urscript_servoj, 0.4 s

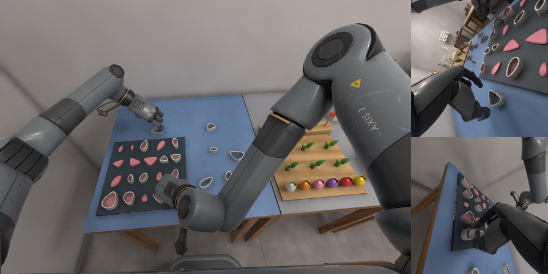R joints 98 25 -126 132 5 -66 99, 337 85 70, 35 -11 -93, 48 87 8, 10, tips 16 27 123, 25 64 125, 6 44 66, -13 41 59. L joints 51 43 -43 63 108 -78 -112, 639 187 59, 29 -24 -93, 51 86 -6, 32, tips 17 -13 123, 26 -79 125, 6 -43 74, -13 -40 66. Torso joints 669. Base. Head -2 52. Camera 125 -2 617, 61 -2 -79, -3 -100 0
servoj([1.7095, 0.4408, -2.2018, 2.3104, 0.0913, -1.1542, 1.7262]) # right
rq_move(228) # right
set_thumb([0.016, 0.027, 0.123]) # right
set_index([0.025, 0.064, 0.125]) # right
set_middle([0.006, 0.044, 0.066]) # right
set_ring([-0.013, 0.041, 0.059]) # right
servoj([0.8894, 0.7555, -0.7590, 1.1000, 1.8856, -1.3652, -1.9565]) # left
rq_move(171) # left
set_thumb([0.017, -0.013, 0.123]) # left
set_index([0.026, -0.079, 0.125]) # left
set_middle([0.006, -0.043, 0.074]) # left
set_ring([-0.013, -0.040, 0.066]) # left
set_torso([0.669])
set_base([0.000, 0.000, 0.0000])
set_head([-0.0298, 0.9093])

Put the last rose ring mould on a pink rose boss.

servoj([1.7518, 0.4482, -2.2123, 2.2162, -0.0615, -0.8482, 1.6239]) # right
rq_move(255) # right
set_thumb([0.018, 0.033, 0.122]) # right
set_index([0.025, 0.058, 0.124]) # right
servoj([0.8898, 0.7561, -0.7587, 1.1010, 1.8860, -1.3658, -1.9555]) # left
rq_move(172) # left
set_base([0.000, 0.000, -0.0001])
set_head([-0.0327, 0.9081])
